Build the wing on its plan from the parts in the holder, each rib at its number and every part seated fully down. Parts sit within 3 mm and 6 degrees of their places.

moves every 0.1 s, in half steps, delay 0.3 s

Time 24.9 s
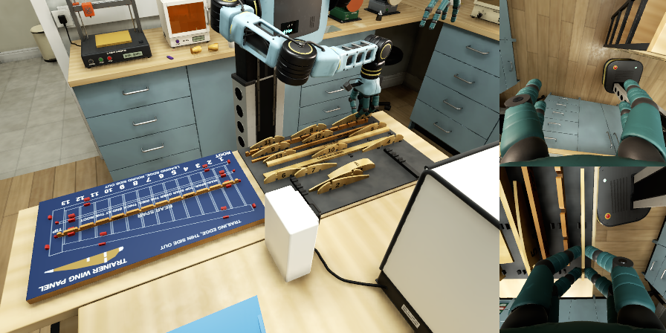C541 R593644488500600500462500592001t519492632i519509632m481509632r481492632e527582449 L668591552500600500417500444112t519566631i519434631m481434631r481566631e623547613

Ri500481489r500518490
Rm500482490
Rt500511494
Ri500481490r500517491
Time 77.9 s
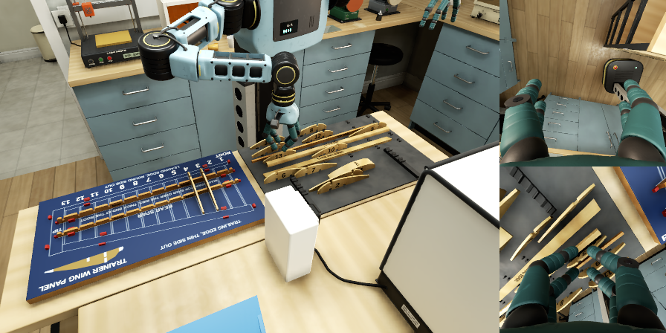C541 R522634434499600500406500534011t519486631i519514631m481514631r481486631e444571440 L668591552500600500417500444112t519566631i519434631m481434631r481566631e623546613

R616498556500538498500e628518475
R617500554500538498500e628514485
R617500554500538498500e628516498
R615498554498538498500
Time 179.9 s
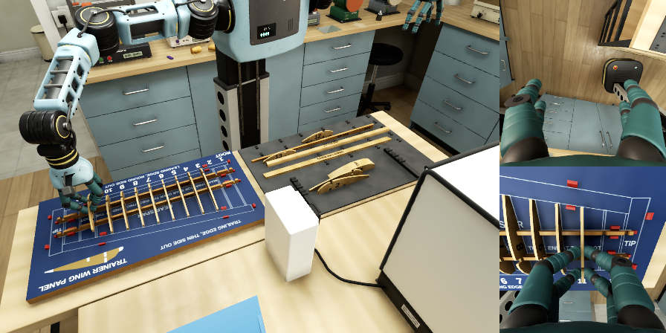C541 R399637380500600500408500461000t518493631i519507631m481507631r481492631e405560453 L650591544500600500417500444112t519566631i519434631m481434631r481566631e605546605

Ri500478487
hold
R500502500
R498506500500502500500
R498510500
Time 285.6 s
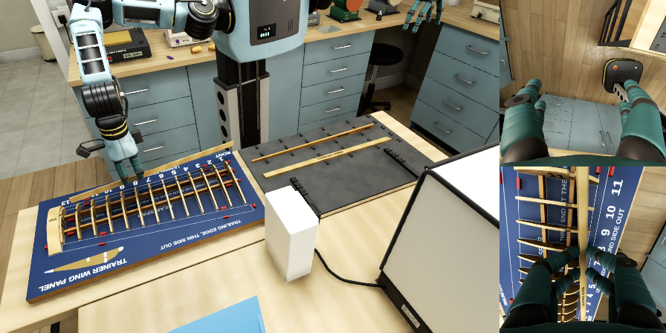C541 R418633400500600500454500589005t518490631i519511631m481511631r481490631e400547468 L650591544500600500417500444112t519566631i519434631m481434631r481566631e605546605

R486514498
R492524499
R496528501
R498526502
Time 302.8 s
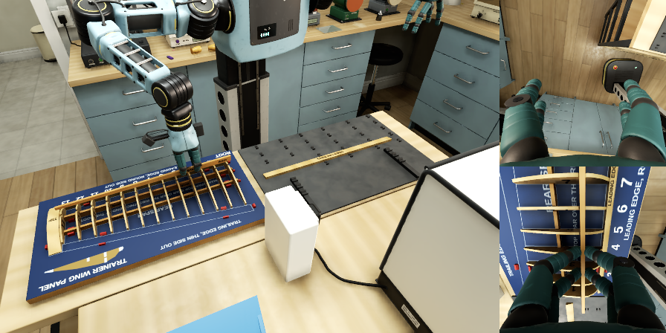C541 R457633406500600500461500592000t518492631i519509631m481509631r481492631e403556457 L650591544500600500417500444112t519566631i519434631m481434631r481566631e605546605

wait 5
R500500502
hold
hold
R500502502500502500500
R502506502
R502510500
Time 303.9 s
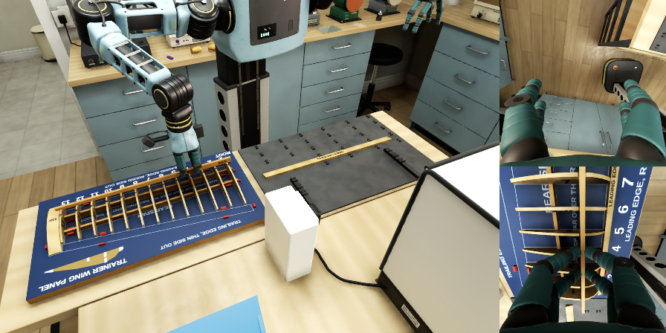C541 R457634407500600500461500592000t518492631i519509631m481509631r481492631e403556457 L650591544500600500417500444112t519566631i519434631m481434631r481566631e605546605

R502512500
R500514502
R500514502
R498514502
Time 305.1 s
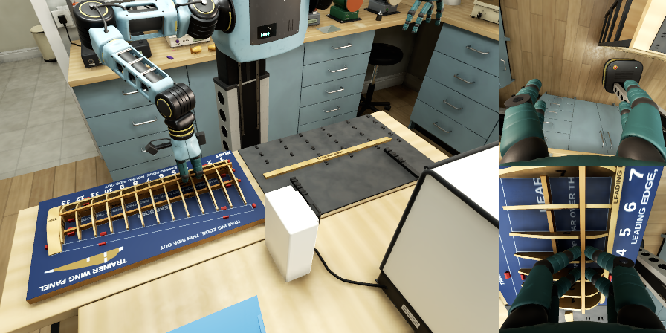C541 R457640407500600500462500592000t518492631i519509631m481509631r481492631e404557455 L650591544500600500417500444112t519566631i519434631m481434631r481566631e605546605

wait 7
Rt500510496m500481490r500518491
Rt500505498i500490496m500491496r500509496
Rt500499500i500501500m500501500r500499500
Rt500498500i500503500m500503500r500498500
Rt500496500i500504500m500504500r500496500
Ri500504500m500504500r500496500
Rt500497500
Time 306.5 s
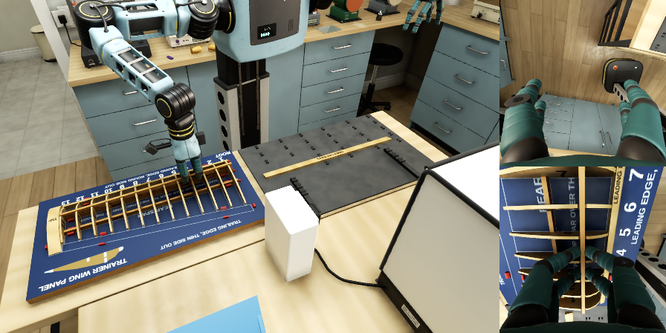C541 R457640407500600500462500592002t518491631i519509631m481509631r481491631e404557455 L650591544500600500417500444112t519566631i519434631m481434631r481566631e605546605

hold
hold
Rt500499500r500499500
hold
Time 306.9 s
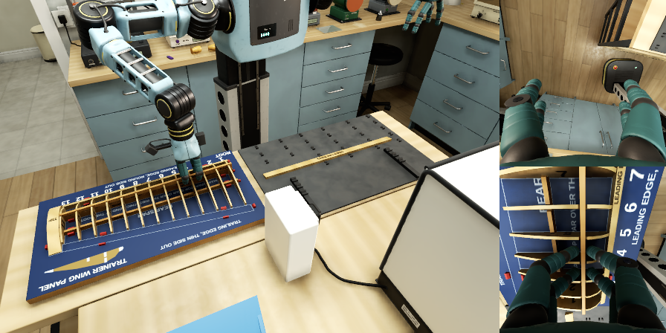C541 R457640406500600500462500592011t518487631i519514631m481514631r481487631e404557455 L650591544500600500417500444112t519566631i519434631m481434631r481566631e605546605

R500494502
R500488502
R500476502
R500464502
R498466502
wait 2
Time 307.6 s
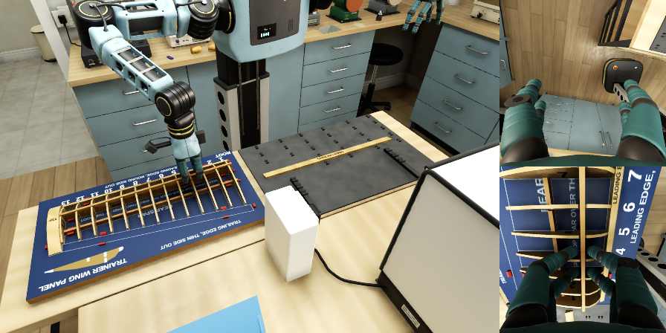C541 R457638407500600500462500592012t518486631i519514631m481514631r481486631e404557455 L650591544500600500417500444112t519566631i519434631m481434631r481566631e605546605

hold
hold
Rt500499500i500501500r500499500
R500498502t500491503i500509503m500509503r500491503
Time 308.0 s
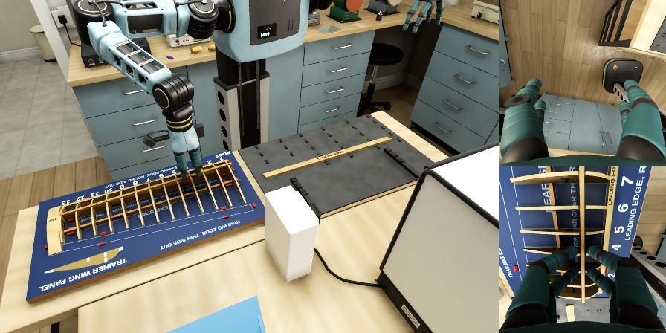C541 R457634407500600500461500592012t518486631i519514631m481514631r481486631e404556456 L650591544500600500417500444112t519566631i519434631m481434631r481566631e605546605

Rt500474504i500526504m500526504r500474504
Rt500460502i500542502m500542502r500458502
Rt500460498i500544498m500544498r500456498
Rt500471496r500468496
Ri500517496m500517496
Rt500494498r500493497
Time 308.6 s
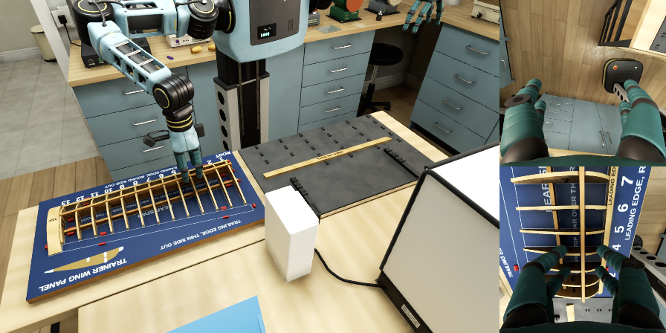C541 R457634407500600500461500592056t518463635i519535635m481534635r481466636e404556456 L650591544500600500417500444112t519566631i519434631m481434631r481566631e605546605

hold
R502500502500498498500t500507499i500494499m500494499r500506499
R508500503500490498500t500512500i500489500m500489500r500512500
R517500507500478500500t500512500m500489500r500512500
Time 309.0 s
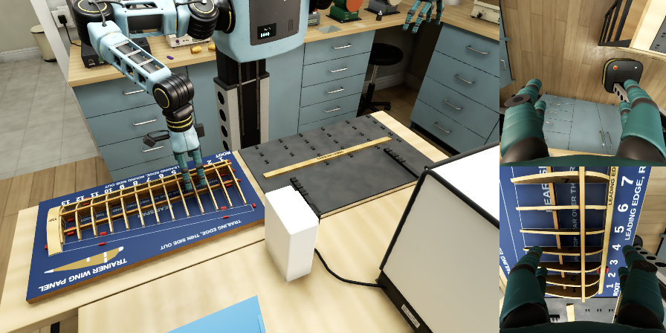C541 R457634407500600500462500592112t518434631i519565632m481565632r481434632e404556456 L650591544500600500417500444112t519566631i519434631m481434631r481566631e605546605

R531500511500466500500t500511500i500490500m500489500r500511500
R540502515500458500500t500511499i500490499m500490499r500511499
R548502516500454500500t500511495i500490500m500490499r500511498
R552502517500452500500t500512488i500490495m500489493r500511492
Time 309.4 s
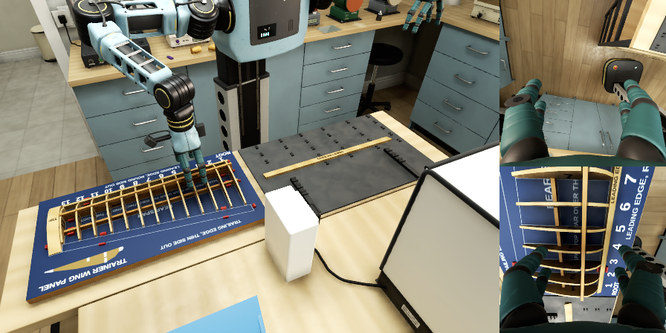C541 R459634407500600500455500589094t518446631i519556632m481555632r481445632e404557455 L650591544500600500417500444112t519566631i519434631m481434631r481566631e605546605

R554502517500452500500t500517482i500489488m500487486r500514485
R556504520500452500500t500514485i500485484m500484483r500515483
R556502520500454500500t500510489i500485484m500487485r500513486
R556502520500454498500t500507494i500488488m500490489r500510490
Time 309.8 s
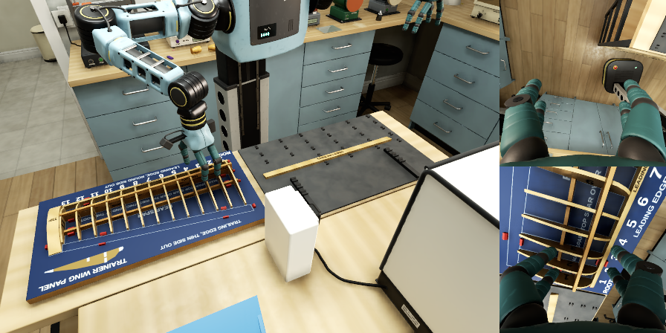C541 R466634409500600500435500576071t518459627i519546631m481545630r481456629e406559452 L650591544500600500417500444112t519566631i519434631m481434631r481566631e605546605

R556502518500452498500t500503497i500491491m500492493r500508494
R554502517500452498500t500503499i500494495m500498497r500502497
R556502520500452500500i500498497m500497498r500502498
R556502520500454500500i500501500m500500499r500499500
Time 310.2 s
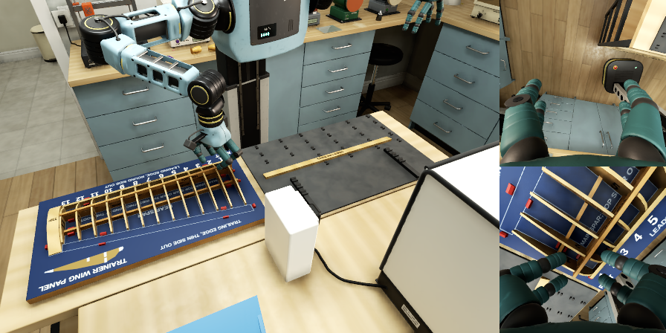C541 R476635412500600500416500555039t519474610i519529614m481528613r481472613e409564447 L650591544500600500417500444112t519566631i519434631m481434631r481566631e605546605

R556502520500454500500t500503499i500497499m500496498r500504498
R554502517500454500500t500501500i500499500m500499500r500501500
R554502517500452498500t500503499i500495498m500496499r500504498
R554502517500452498500t500499500i500499500m500500501r500500501
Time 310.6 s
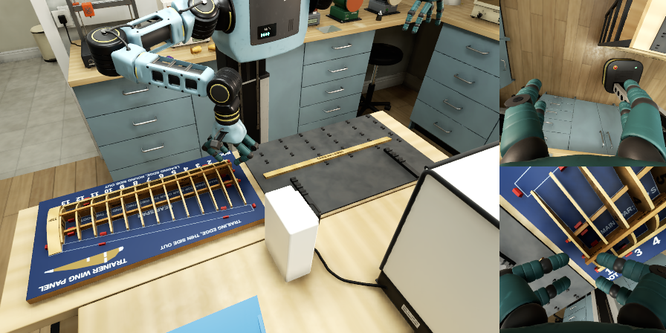C541 R486635415500600500404500529031t519477609i519524609m481525609r481476609e415569441 L650591544500600500417500444112t519566631i519434631m481434631r481566631e605546605

R554502519500452498500
R556502520500454500500i500501501r500499501e545522471
R556502520500454500500
R556502518500454500500i500501500
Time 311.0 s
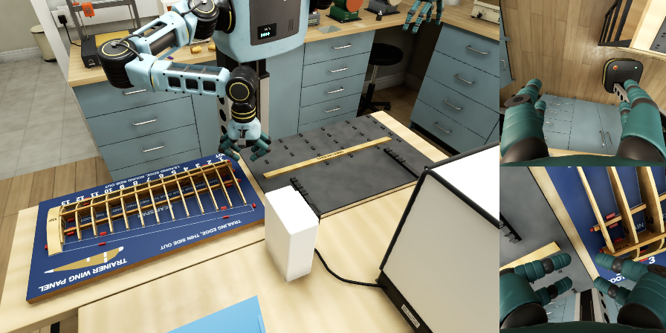C541 R495636418500600501400500501026t519479609i519521609m481522609r481478608e421575436 L650591544500600500417500444112t519566631i519434631m481434631r481566631e605546605

R554502517500452498500
R554502519500452498500
R554502519498454498500
R554502519498454500500
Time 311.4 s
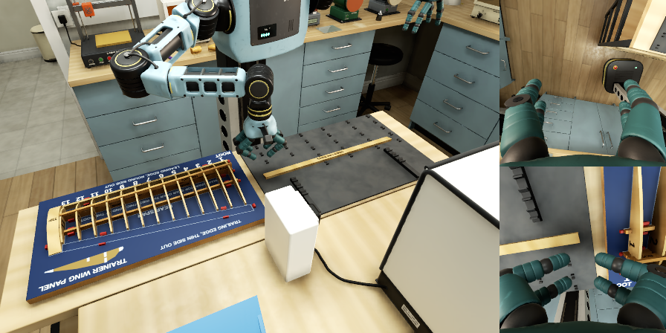C541 R506636421499600501405500470029t519478609i519522609m481523610r481477609e432580430 L650591544500600500417500444112t519566631i519434631m481434631r481566631e605546605

R554502517500454500500
R556502518500452500500
R556502518500452498500
R554502519500452498500
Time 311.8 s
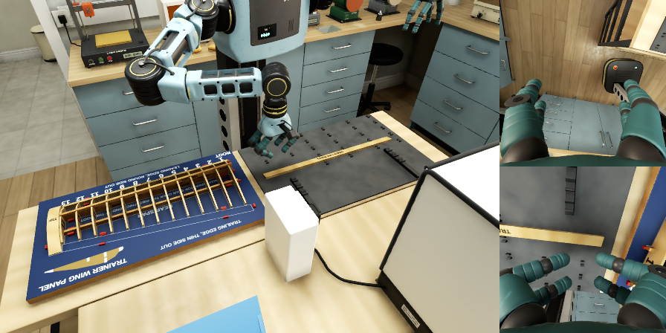C541 R515637424500600500415500447029t519477609i519523609m481523610r481477609e438582428 L650591544500600500417500444112t519566631i519434631m481434631r481566631e605546605

R554502519500454498500
R554502519500454498500
R554502517500454498500
R554502517500452500500
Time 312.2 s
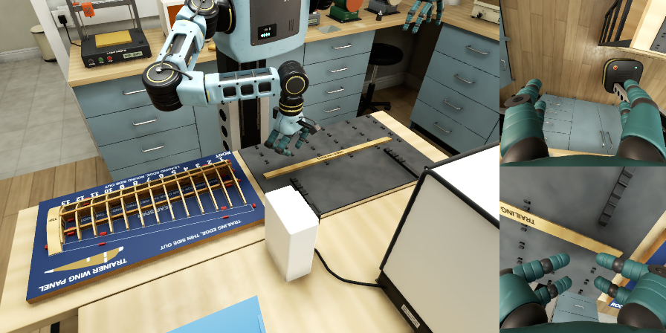C541 R526637427499600501436500423029t519477609i519523609m481523610r481477609e451585425 L650591544500600500417500444112t519566631i519434631m481434631r481566631e605546605

R554502517498452500500
R554502517498452498500
R554502519500454498500
R554502519500454498500
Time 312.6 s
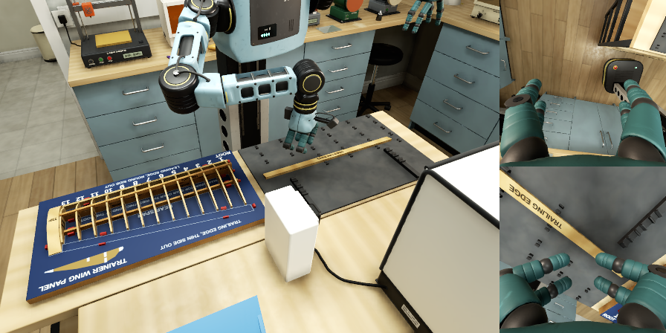C541 R534638430499600501457500410029t519477609i519523609m481523610r481477609e458586425 L650591544500600500417500444112t519566631i519434631m481434631r481566631e605546605

R554500517500454498500
R552502517500452498500
R550502517500452500500
R544500516500454500500
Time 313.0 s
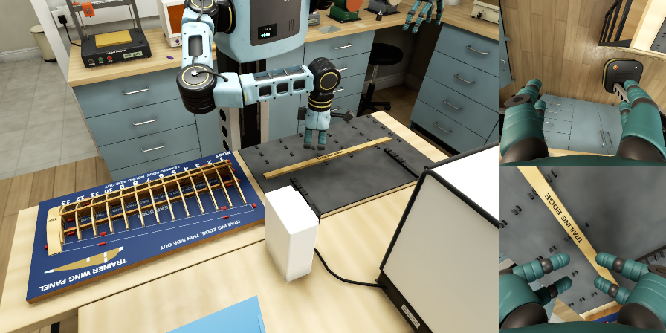C541 R544638433499600501484500401029t519477609i519523609m481523610r481477609e468586425 L650591544500600500417500444112t519566631i519434631m481434631r481566631e605546605

R538500515498454498500
R531502511498456498500
R523510508500462498500
R517518507500470500500
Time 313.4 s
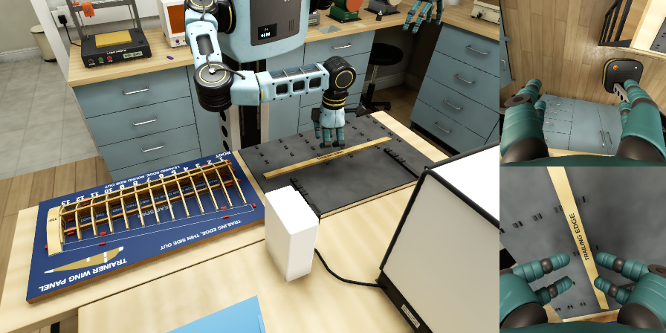C541 R554639436499600501515501401029t519477609i519523609m481523610r481477609e479585426 L650591544500600500417500444112t519566631i519434631m481434631r481566631e605546605

R511530506
R508536503
R502534502500498498500
R498528500
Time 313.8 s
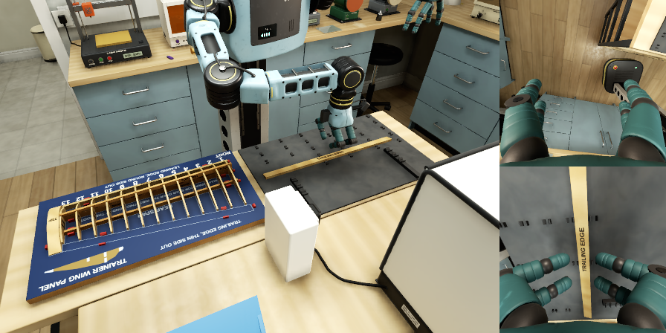C541 R558640437499600500535500406029t519477609i519523609m481523610r481477609e483585427 L650591544500600500417500444112t519566631i519434631m481434631r481566631e605546605

R496520501
R496512499
hold
hold
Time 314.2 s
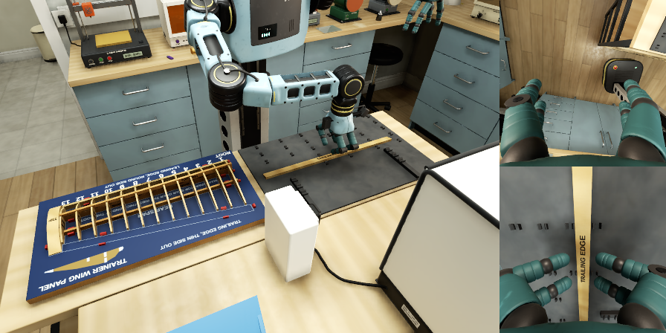C541 R560646438499600500538500408029t519477609i519523609m481523610r481477609e484587428 L650591544500600500417500444112t519566631i519434631m481434631r481566631e605546605

R498500502
hold
hold
hold
R498498500
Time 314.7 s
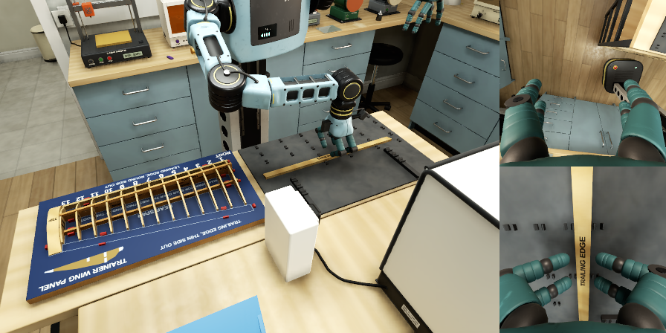C541 R559648438499600500538500407029t519477609i519523609m481523610r481477609e484588428 L650591544500600500417500444112t519566631i519434631m481434631r481566631e605546605

hold
R498502500
R496506499
R496512499500498500500
R496512499
R496514499
R498514500
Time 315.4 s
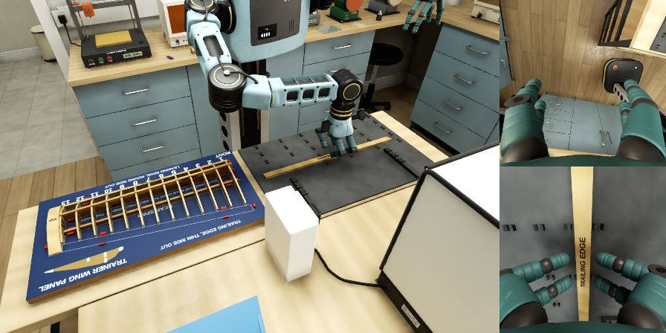C541 R559649438499600500538500408029t519477609i519523609m481523610r481477609e484588428 L650591544500600500417500444112t519566631i519434631m481434631r481566631e605546605

R498514502
R498512502
R498512502
R498514502
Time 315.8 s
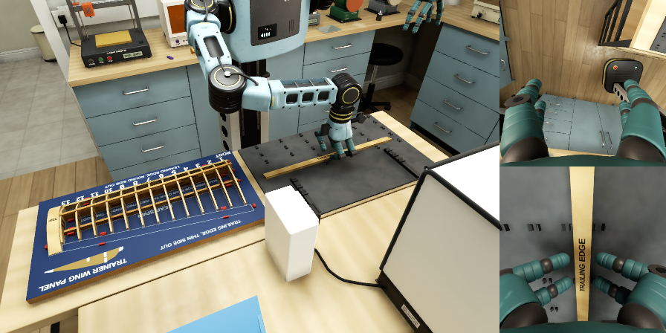C541 R559651437499600500539500408029t519477609i519523609m481523610r481477609e484589429 L650591544500600500417500444112t519566631i519434631m481434631r481566631e605546605

R498512502
hold
R498498502
hold
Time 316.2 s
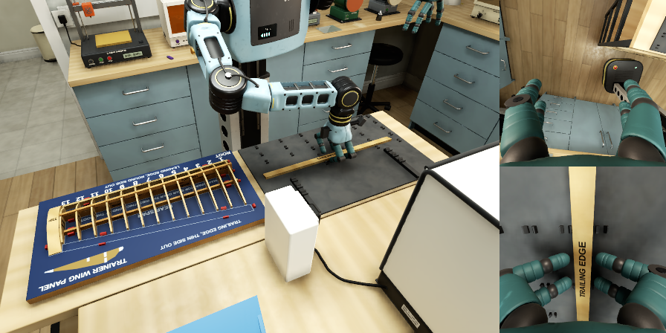C541 R559654437499600500539501408029t519477609i519523609m481523609r481477609e484590429 L650591544500600500417500444112t519566631i519434631m481434631r481566631e605546605

R498498500
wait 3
Rt500503500i500497500m500496500r500504500
Rt500505500i500495500m500495500r500505500
R496500501m500495499
Rt500505500i500495500m500495500r500505500
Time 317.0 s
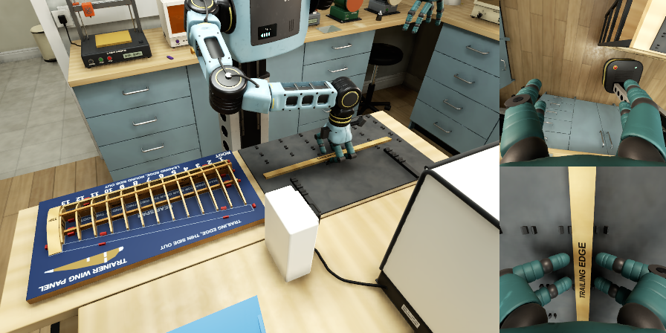C541 R559654437499600500539500408029t519478609i519523609m481523609r481477609e484590429 L650591544500600500417500444112t519566631i519434631m481434631r481566631e605546605

Rt500505500i500495500m500495500r500505500
Rt500505500i500498500m500495500r500505500
Rt500499500m500499499r500501499
Rt500500499i500497498m500497498r500502498
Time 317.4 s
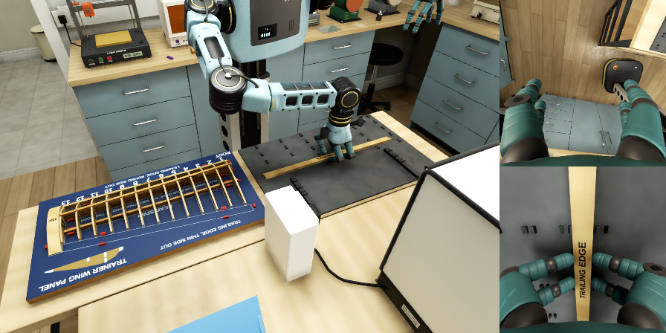C541 R559654437499600500539500408018t519483609i519518609m481518609r481483609e484590429 L650591544500600500417500444112t519566631i519434631m481434631r481566631e605546605

Rt500502498i500495497m500495496r500504497
hold
Rt500502499
Rm500497499
